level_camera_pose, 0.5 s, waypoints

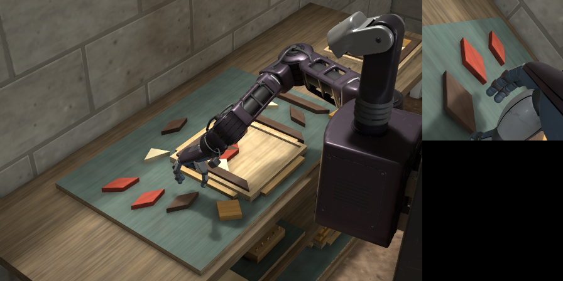R -59 1025 1211, 2 100 -1, -92 2 38, 47, tips 13 9 104, 20 70 105, 6 70 105, -8 34 55, -18 33 50. Base. Camera 1924, -1 60 80, 100 1 0
R485756553502600499408502538047t500500500i500500500m500500500r500500500l500500500 B500500500

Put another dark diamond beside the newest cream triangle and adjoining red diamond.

R479759547500600500412500547047i499500500
